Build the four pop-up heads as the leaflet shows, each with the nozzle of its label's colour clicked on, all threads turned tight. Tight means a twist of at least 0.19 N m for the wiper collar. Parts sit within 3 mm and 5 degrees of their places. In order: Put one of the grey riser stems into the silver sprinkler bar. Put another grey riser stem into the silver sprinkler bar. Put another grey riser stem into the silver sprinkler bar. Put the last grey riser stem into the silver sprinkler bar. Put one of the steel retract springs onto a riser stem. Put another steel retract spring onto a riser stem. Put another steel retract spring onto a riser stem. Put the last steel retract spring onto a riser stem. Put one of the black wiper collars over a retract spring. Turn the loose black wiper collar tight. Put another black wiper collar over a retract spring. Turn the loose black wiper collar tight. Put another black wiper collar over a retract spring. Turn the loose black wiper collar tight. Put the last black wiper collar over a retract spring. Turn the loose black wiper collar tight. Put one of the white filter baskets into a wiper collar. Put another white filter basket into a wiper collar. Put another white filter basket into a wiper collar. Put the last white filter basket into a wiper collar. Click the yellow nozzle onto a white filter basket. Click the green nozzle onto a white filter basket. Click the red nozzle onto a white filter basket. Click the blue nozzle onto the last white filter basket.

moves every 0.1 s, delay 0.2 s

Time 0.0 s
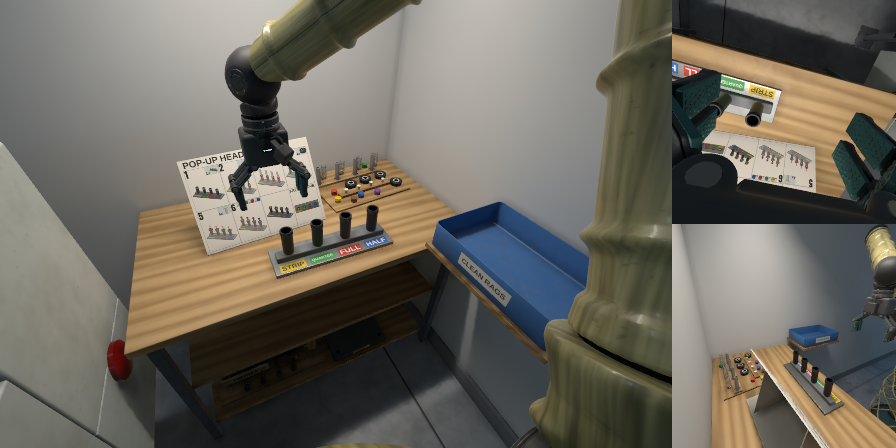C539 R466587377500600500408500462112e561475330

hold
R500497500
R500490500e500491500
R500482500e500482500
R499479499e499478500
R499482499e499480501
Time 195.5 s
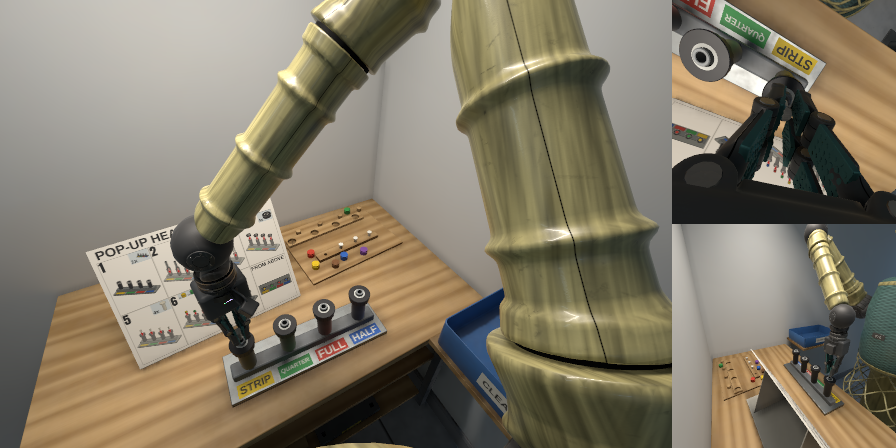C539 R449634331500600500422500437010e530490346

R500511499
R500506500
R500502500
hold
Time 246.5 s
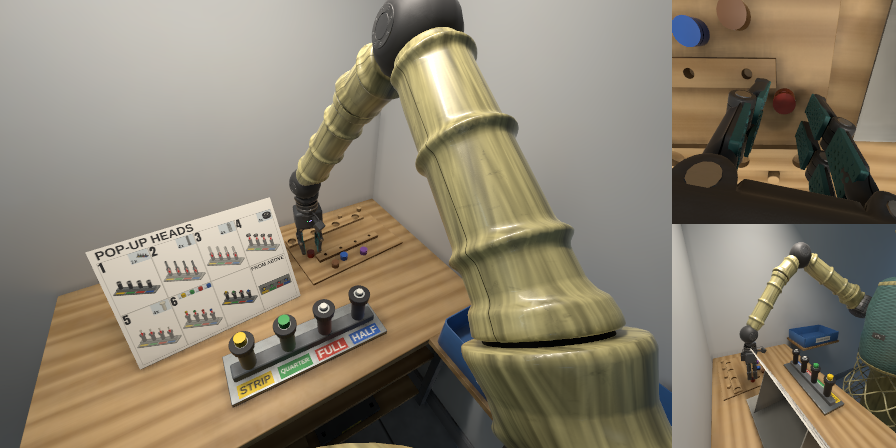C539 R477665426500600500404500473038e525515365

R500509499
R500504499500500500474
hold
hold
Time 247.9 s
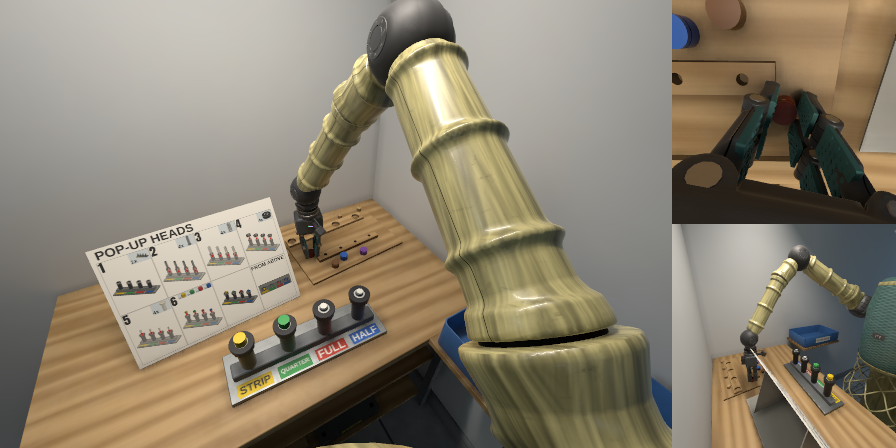C539 R477668425500600500404500473022e524518365

R505455457500492500500
R507468442499490500500
R507476434499489500500
R507477433499489499500
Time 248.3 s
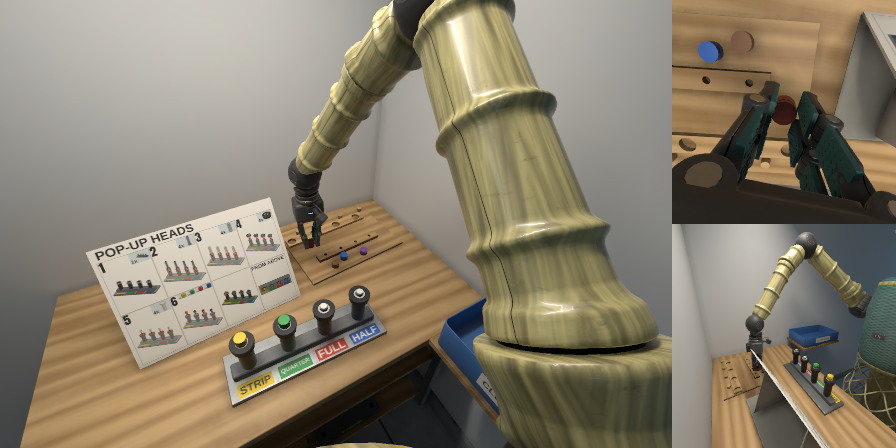C539 R478649415500600501406500465022e531501356

R508477432499488499500
R508478433498489500500e515468466
R508480438498490500500e516472468
R507482444499491500500e512476469
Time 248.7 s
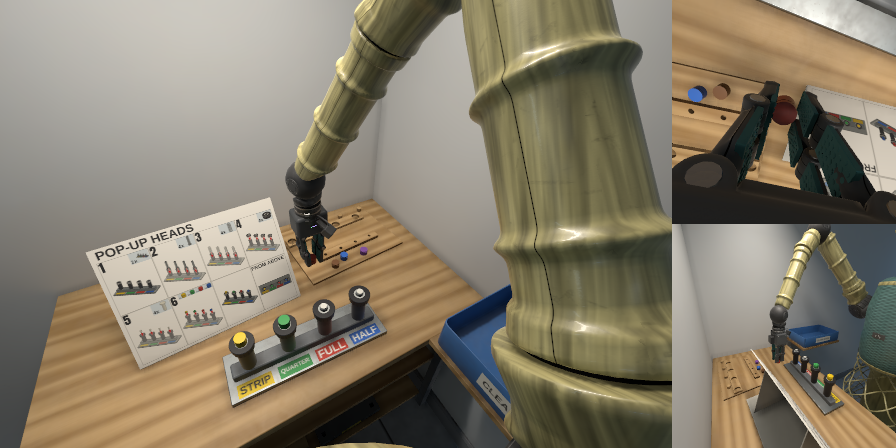C539 R482639387500600501413501450022e533484340

R505488453499493500500
R504494462499496499500
R502504478499498499500
R501510491499498500500
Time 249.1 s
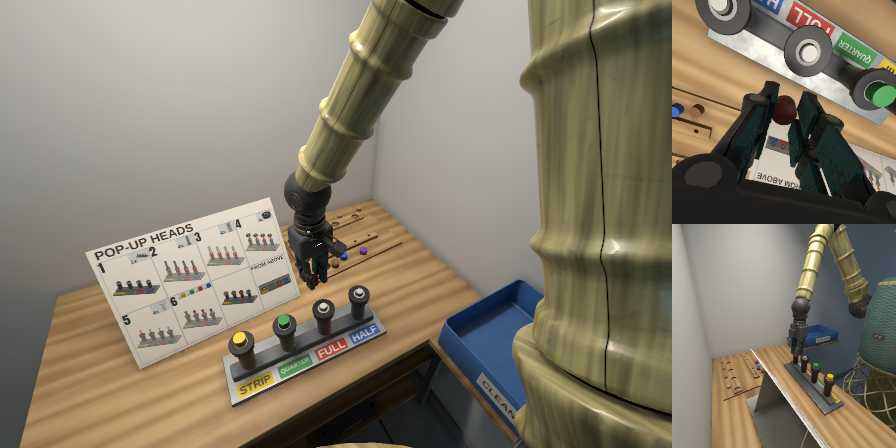C539 R485632363499600501421500439022e538472326

R500509498
hold
hold
hold
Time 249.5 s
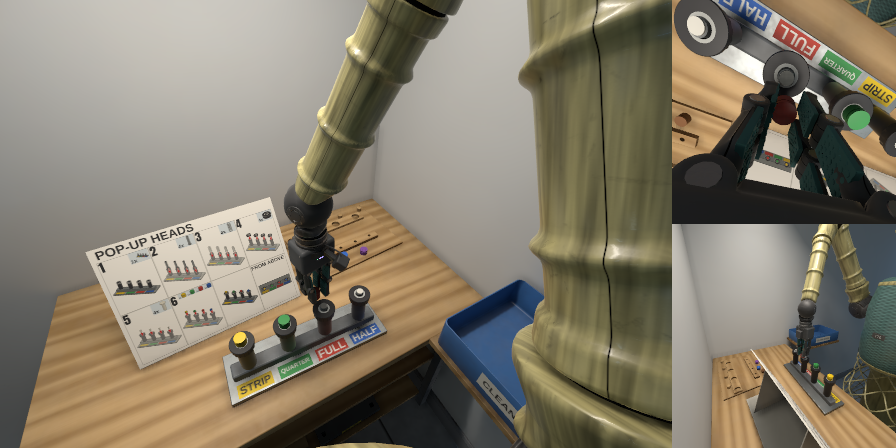C539 R486634356500600500422500437022e536472325

R505500496
R510501492
R511501490
R509501491
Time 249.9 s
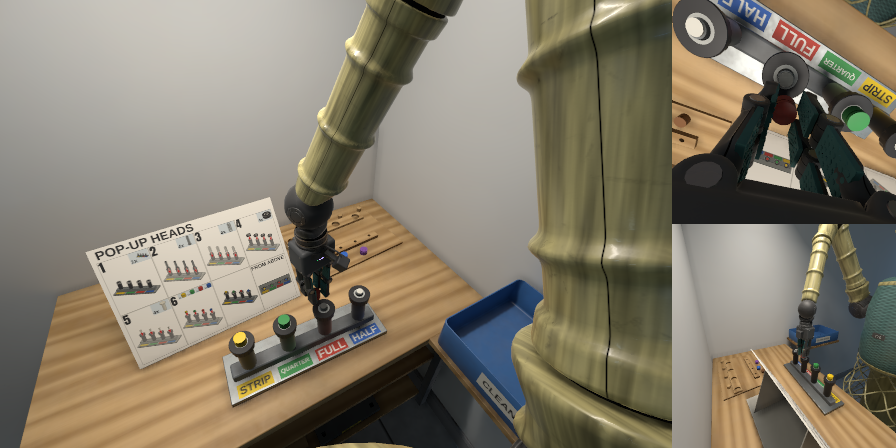C539 R487634356500600500422500437022e536472324

R506503494
R503504498
R501506499
R500507499
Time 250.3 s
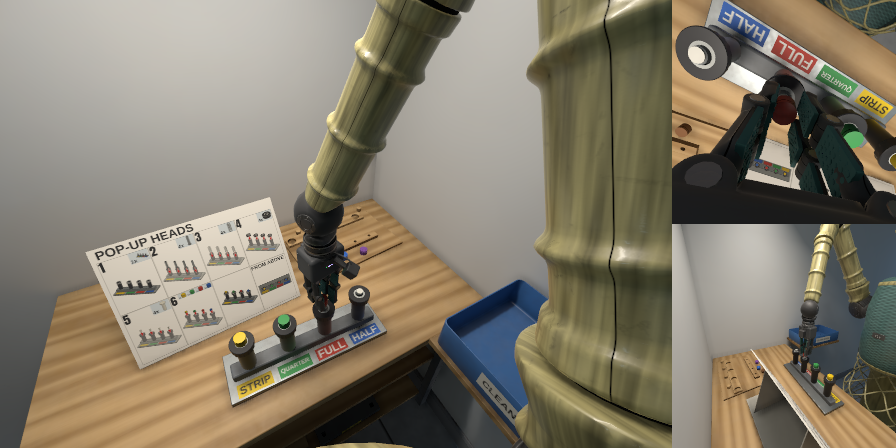C539 R491635352500600500422500437022e536471323

R500507500
R500507500
hold
hold
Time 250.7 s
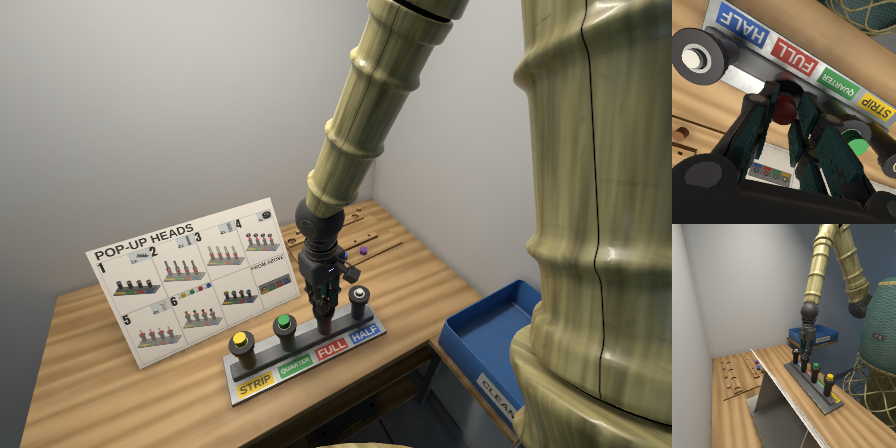C539 R491638352500600500422500437022e534472324

hold
hold
R500504500
R500508500
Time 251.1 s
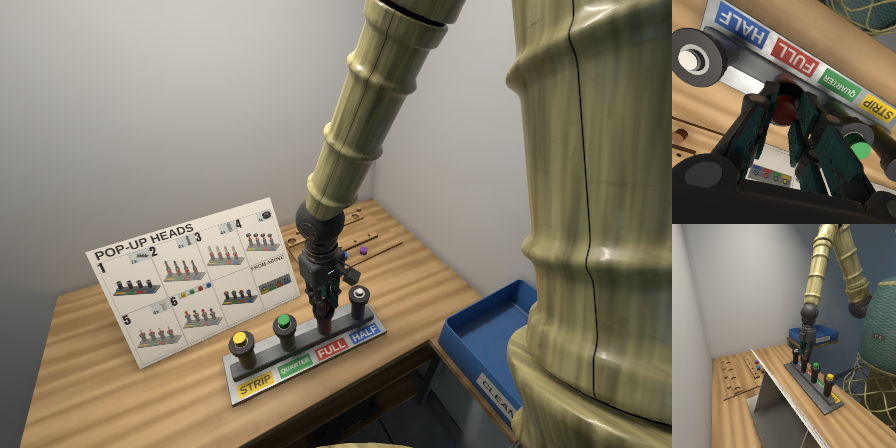C539 R491639352500600500422500437022e533472325

R500511500
R500513500
R500514500
R500515499
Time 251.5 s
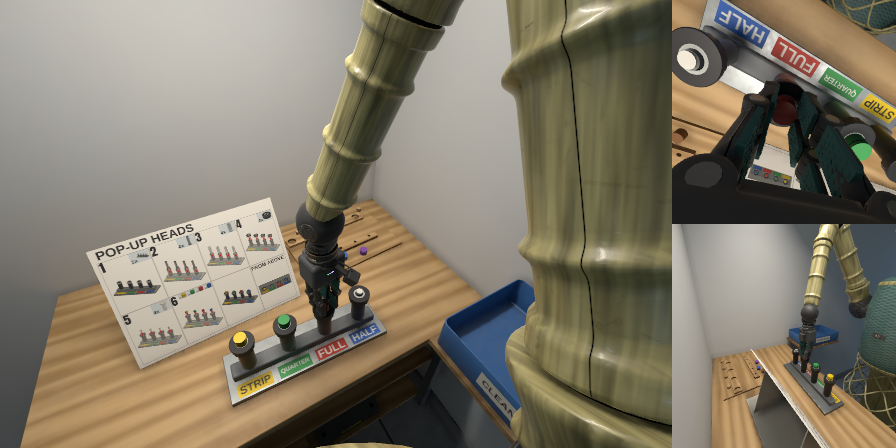C539 R491640353500600501422500437022e532473326

R500515499
R500513499
R501508499
R501502499
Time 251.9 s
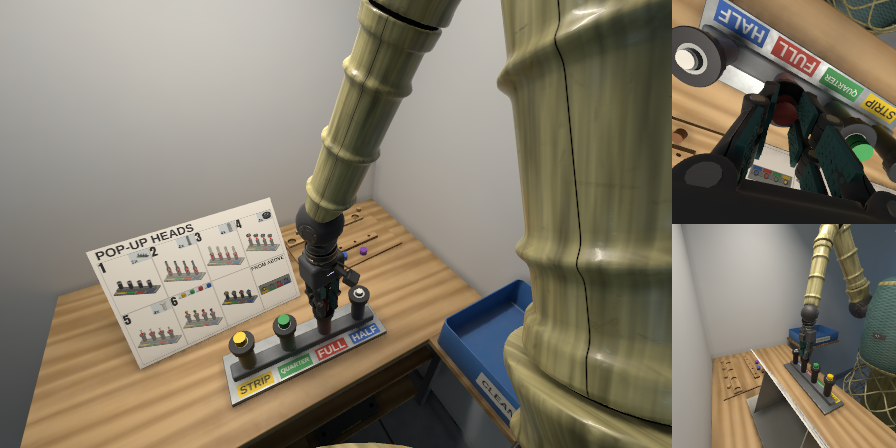C539 R491640353500600501422500437022e531473326

R500498499
R500496499
hold
R500496500
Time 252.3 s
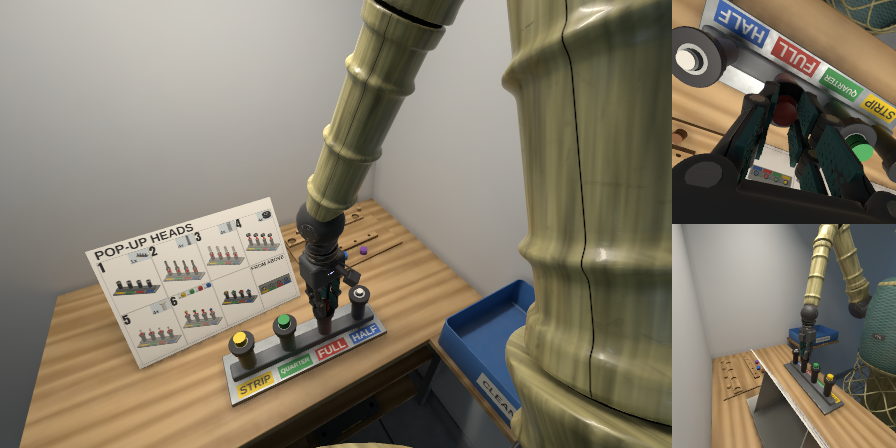C539 R491640352500600500422500437021e532472325

hold
hold
R500499499
R500501499500500500517
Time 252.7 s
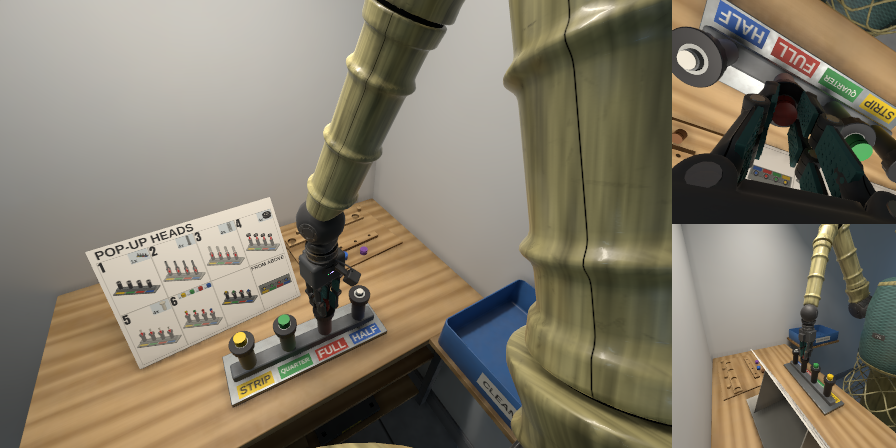C539 R491640352500600500422500437021e532472325

hold
hold
hold
R499498500
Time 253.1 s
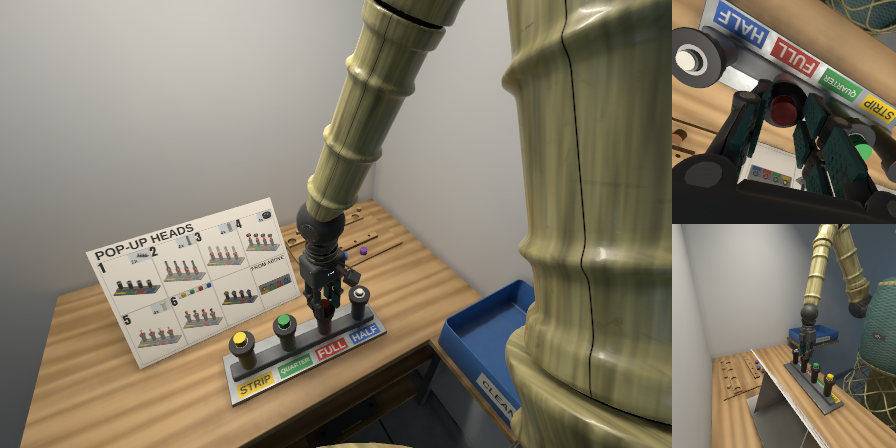C539 R491640352500600500422500437039e532473325

R499489500e511495495
R500479503500502500500e521491490
R504473516500507500500e527492491
R507476533500513500500e525497498
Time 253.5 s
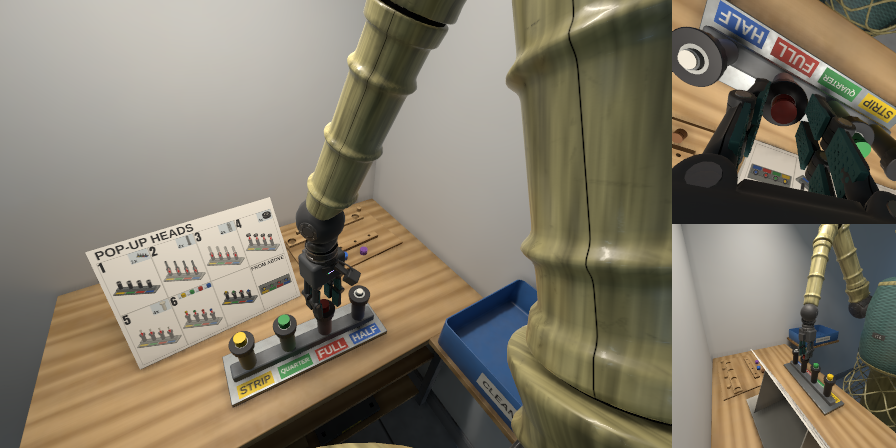C539 R491638352500600500422500437039e534472324

R509496548500519499500e510509515
R510518557500522499500e494521530
R511528560500524500500e487527536
R511528560500525500500e486528536
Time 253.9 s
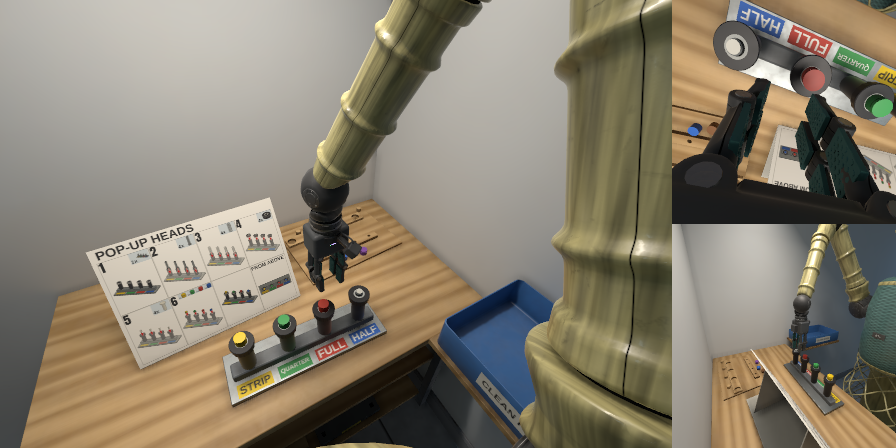C539 R493629362499600500414500449038e543471325

R512527559501526500500e486530535
R512528560501526499500e487532534
R511529561501525499500
R511529560501524500500
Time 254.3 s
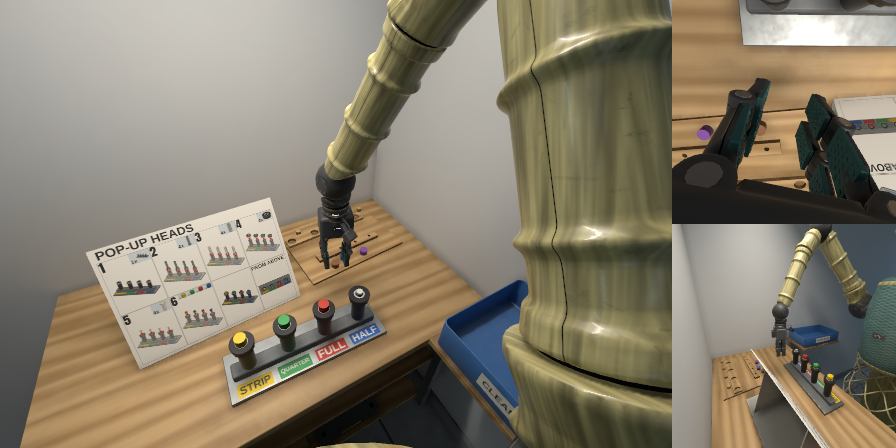C539 R498640388500600499402499483038e539483340

R510530553502520500500
R509530544502516500500
R505528526501510500500
R501523510501505500500
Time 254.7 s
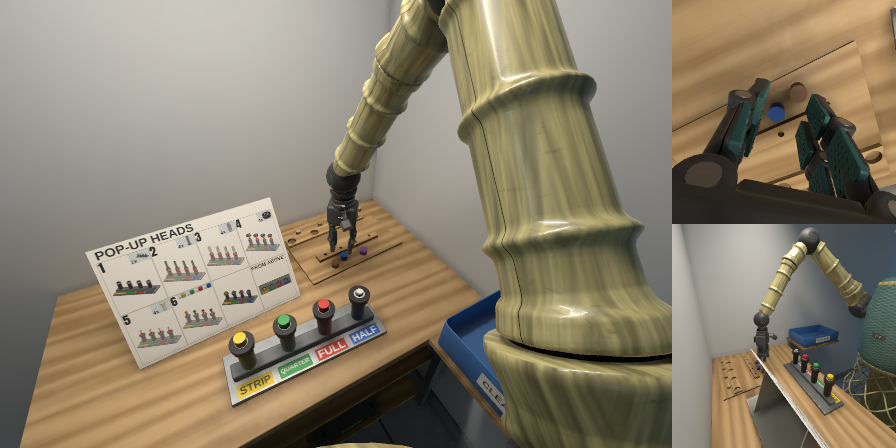C539 R503654416500600499403500522038e535499355

R500513501
hold
hold
R500505498500503500500
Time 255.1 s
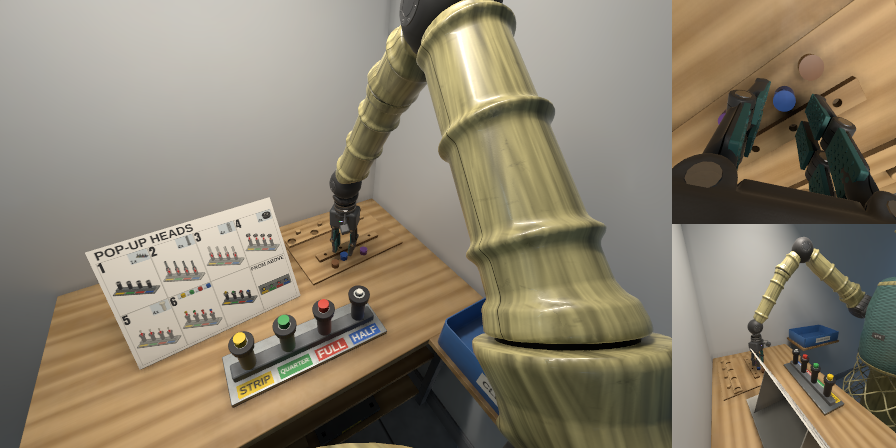C539 R504663423500600499405500532039e533507361

R500511498500505500500
R499514498
R499512499
R500509500
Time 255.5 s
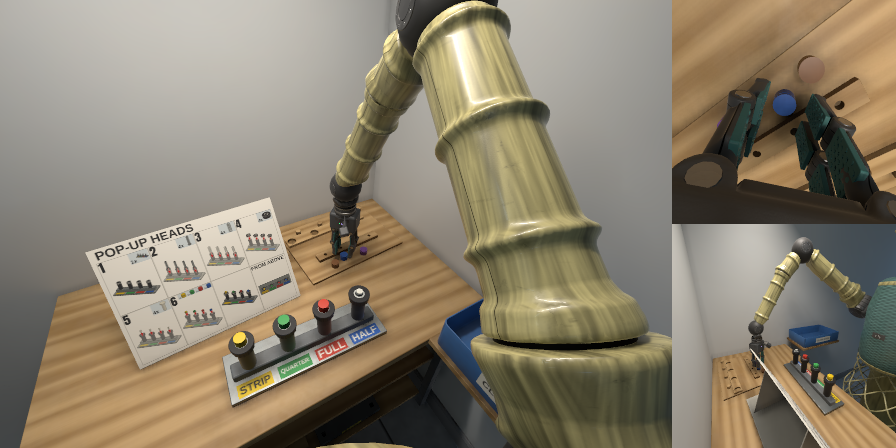C539 R504666423499600500407500535038e532509361

R500504500500500500474
hold
hold
hold
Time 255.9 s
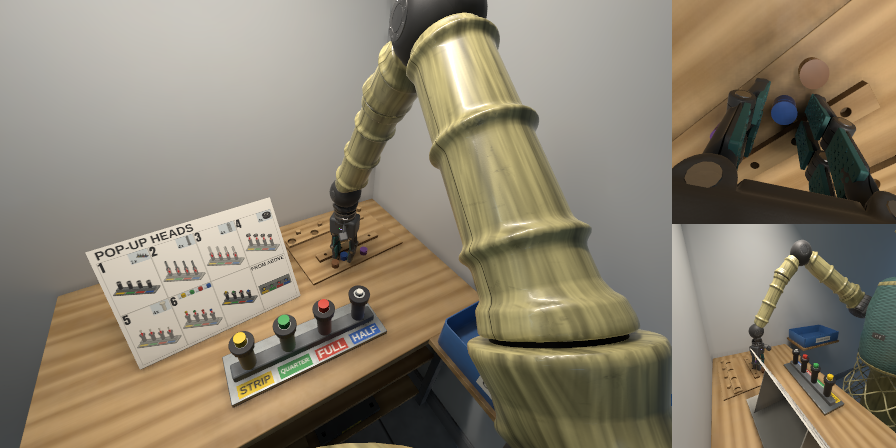C539 R504670422500600500407500536039e530511363

R500499500
R500490500
R500478499
R500463494501496500500e510474483
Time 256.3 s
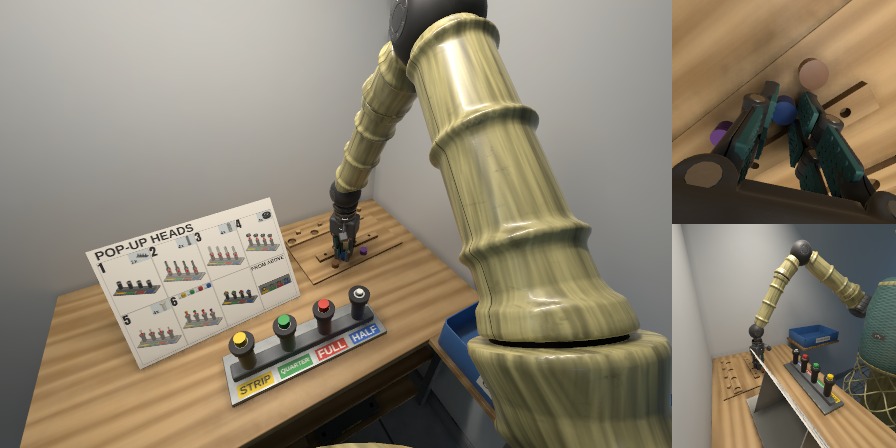C539 R504670422500600500407500536022e531511363

R500455485500492499500e515466477
R502456470500488499500e516461472
R504464455499484500500e516461468
R504471446499481500500e517464467
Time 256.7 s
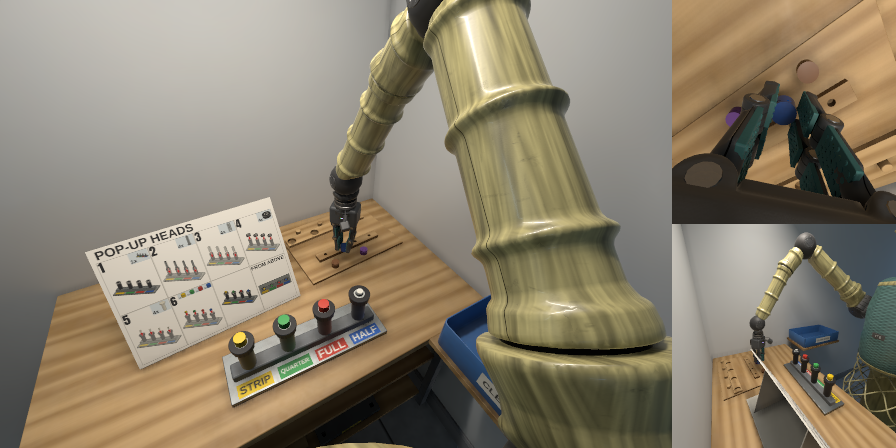C539 R504655420500600500405500530022e534501356

R504474443499480500500
R504476443499480500500
R504477444499481500500
R503479449499484500500
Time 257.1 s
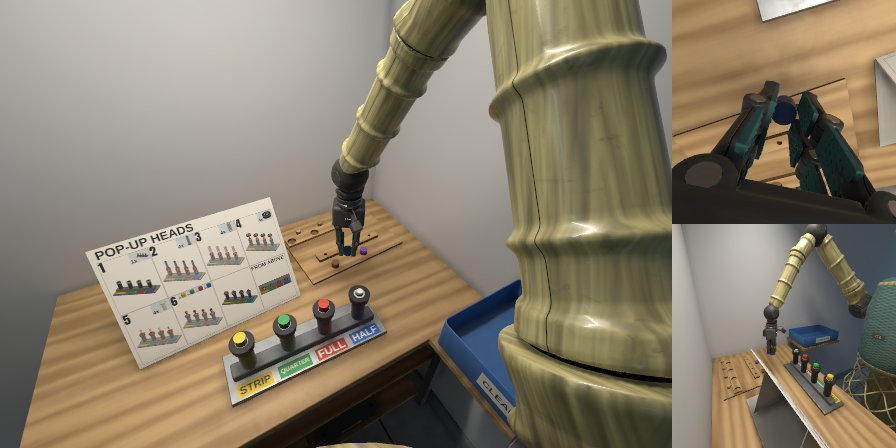C539 R506642398500600501400500504022e541484341

R503482455499487500500
R502490464499490499500
R502498472499493499500
R501505484499496500500
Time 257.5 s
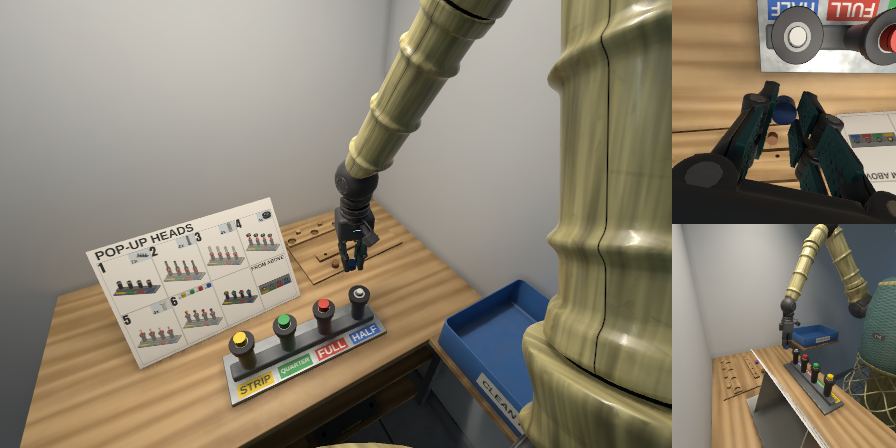C539 R508633377499600501402500480022e547473327

R500509493499498500500
R500507499499499500500
hold
hold
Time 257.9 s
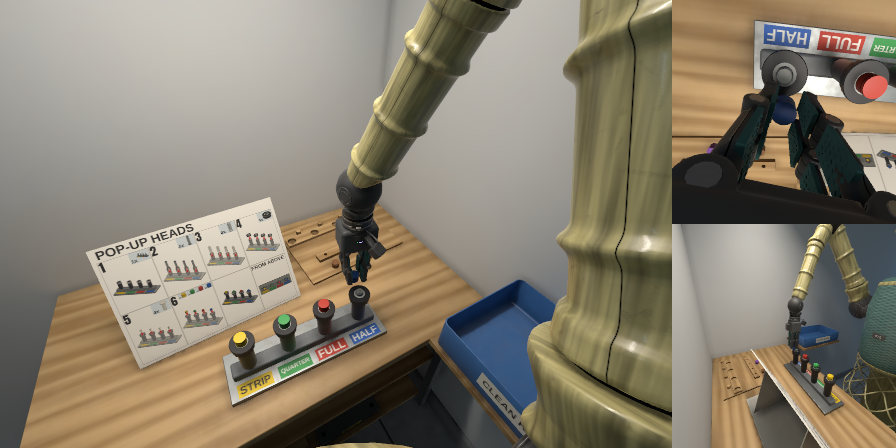C539 R509634368500600500404500473022e546471325

hold
R503500494
R507501488
R508501486e504497495
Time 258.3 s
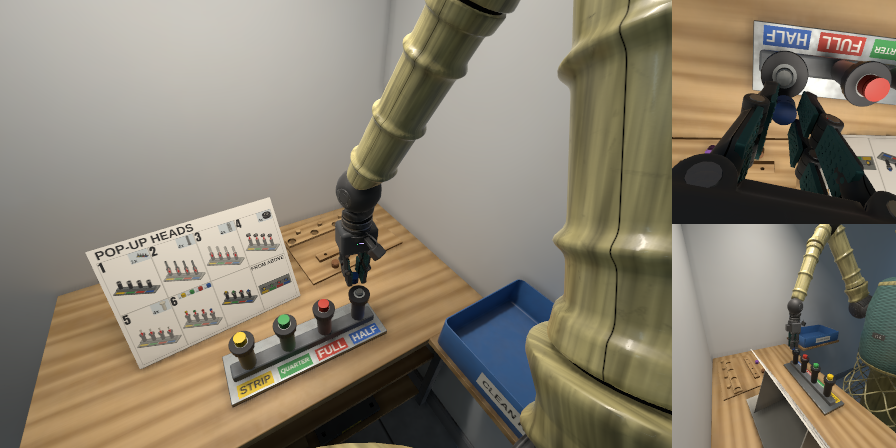C539 R509634369500600500404500473022e546471325

R507501488e504498497
R504502492
R502503496
R500505499
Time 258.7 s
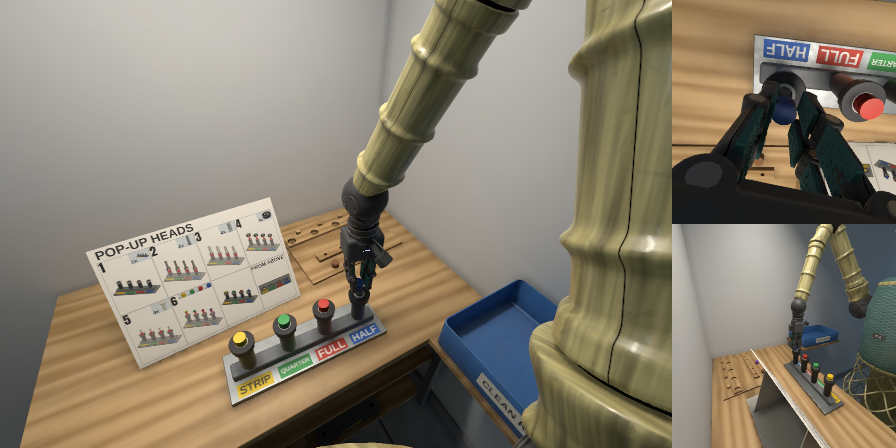C539 R512635364500600500404500472022e548470323

R500507500
R500508500
R500507499
hold
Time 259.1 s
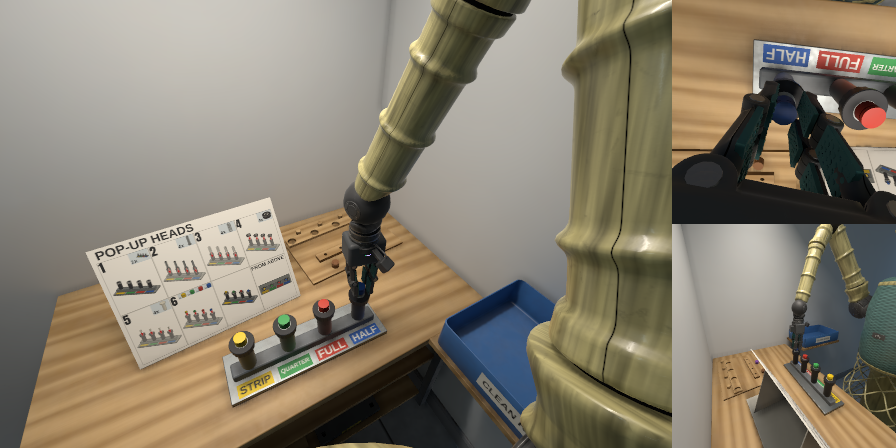C539 R512637362500600500404500473022e546471325

hold
hold
R500500500
R500501500
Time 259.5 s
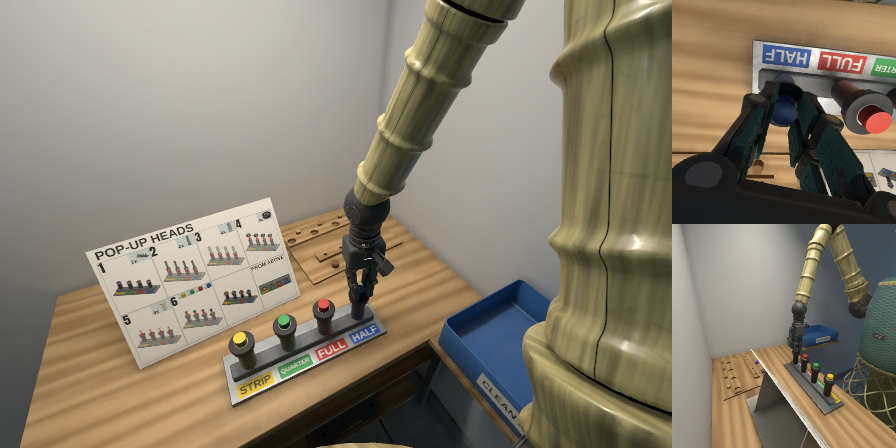C539 R513639362500600500404500473022e545472326

R499504500
R499507500
R500510500
R500513499
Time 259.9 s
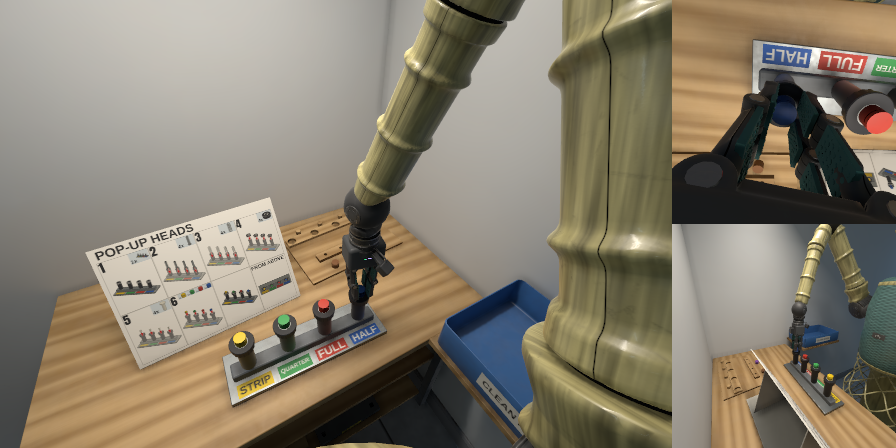C539 R512639363500600500404500473022e544472326

R501514499
R501515499
hold
R501512499
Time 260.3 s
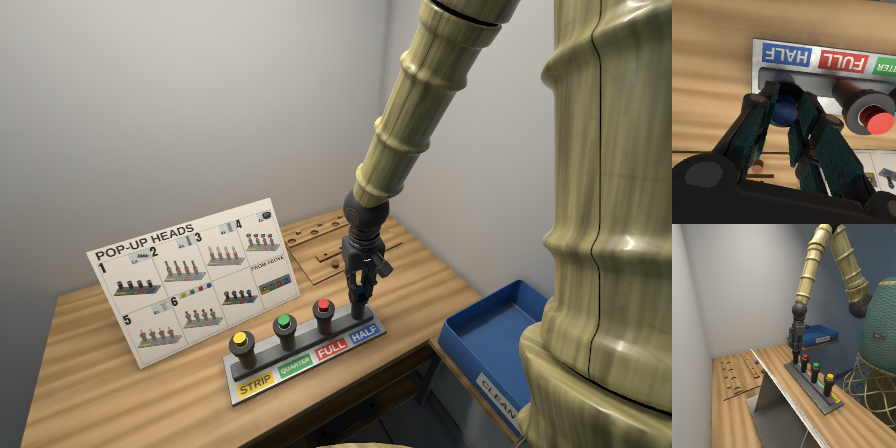C539 R512640363500600501404500472022e543472327

R500507499
R500501499
R500497499
R500495499
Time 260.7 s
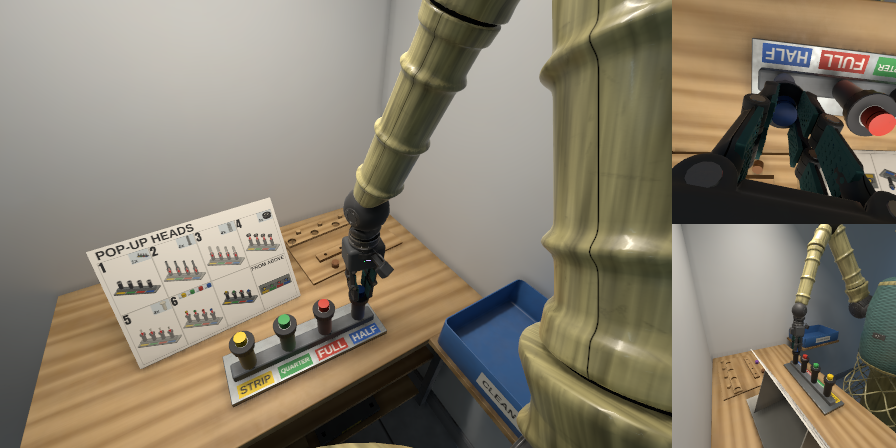C539 R512640363500600501404500473021e543472327

R500495499
hold
hold
R500498499
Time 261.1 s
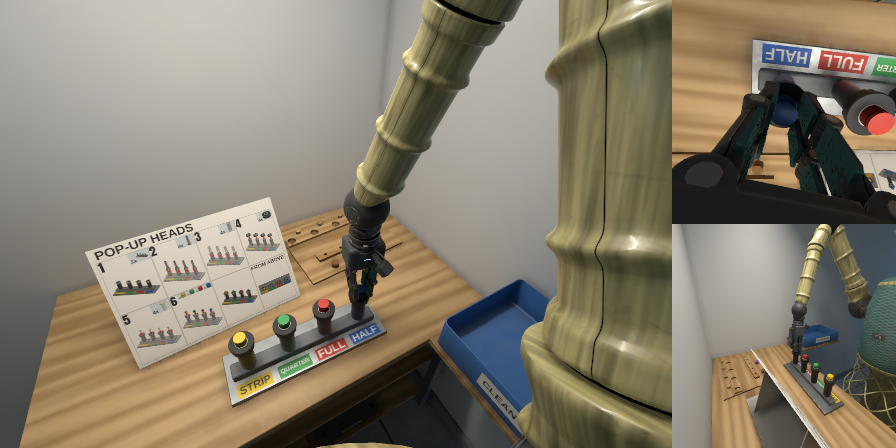C539 R512640362500600500404500473021e544472326

R500500499500500500516
hold
hold
hold
R500499500
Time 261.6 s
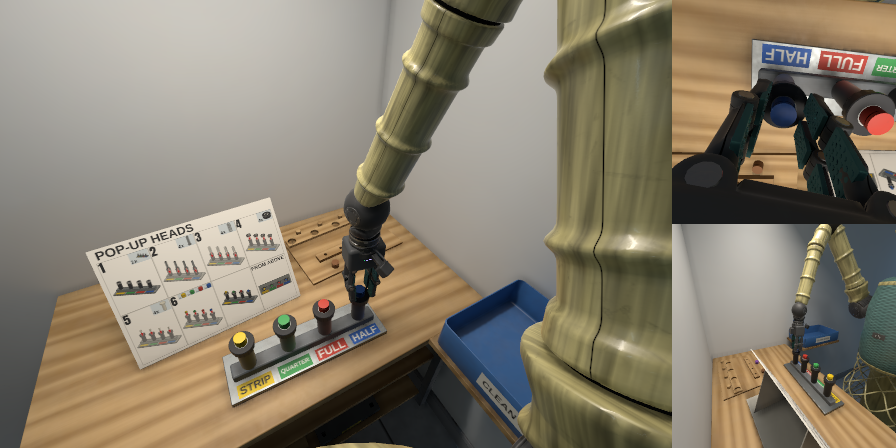C539 R512640362500600500404500473038e544472326

R500490500
R499479499
R496465496
R492456492500500500540e525480465
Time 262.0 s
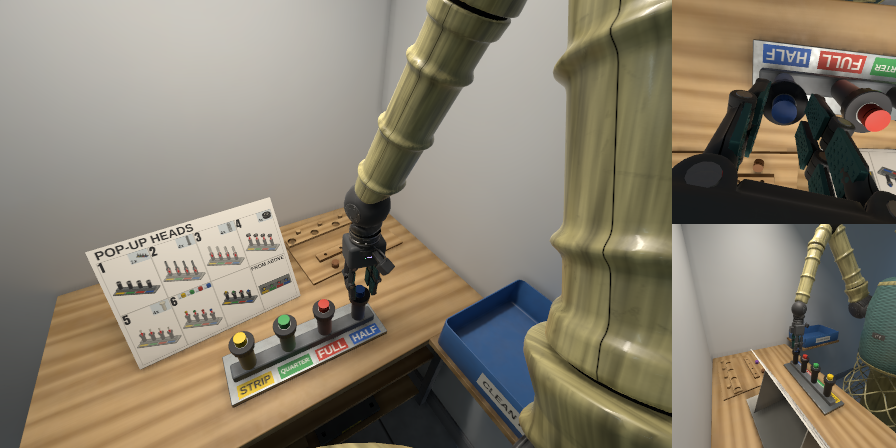C539 R513637362500600500404500473038e545471325

R484454486500500500540e520480461
R477458479500500500540e510482461
R472466474499500500540
R471473473499500500534
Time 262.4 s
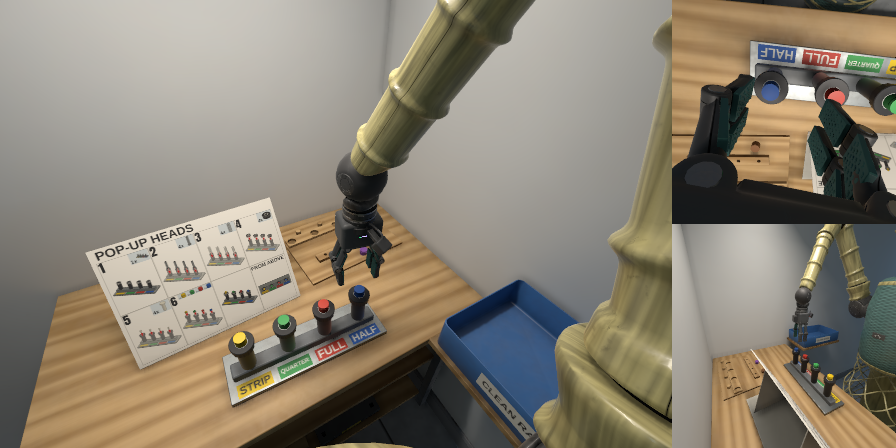C539 R509621359500600501404500473066e554463311

R478482479
R486489487
R493495494
hold
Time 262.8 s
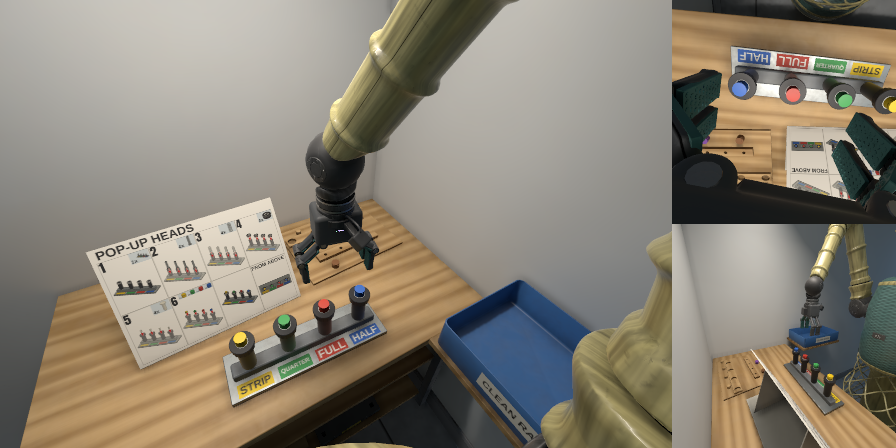C539 R498608348500600501404501473112e553458297

hold
hold
hold
hold
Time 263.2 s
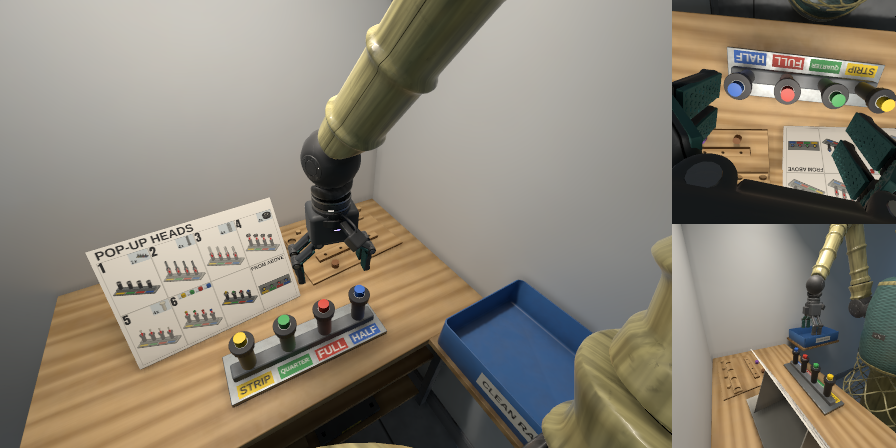C539 R496608347500600500404500473112e553457296

R499500500
hold
hold
hold
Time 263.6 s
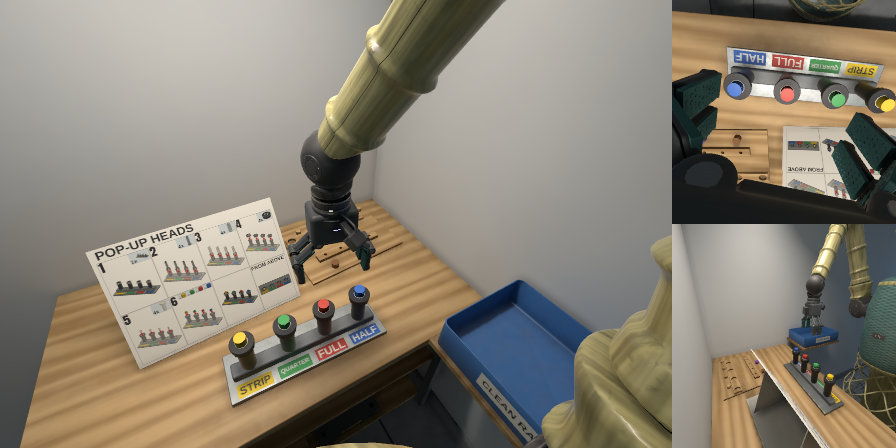C539 R496608347500600500404500473112e553457296

hold
hold
hold
hold
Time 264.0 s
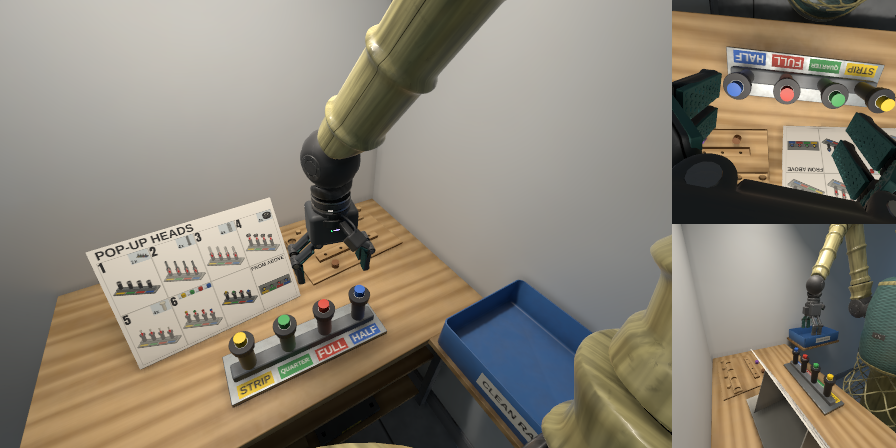C539 R496608347500600500404500473112e553457296

done
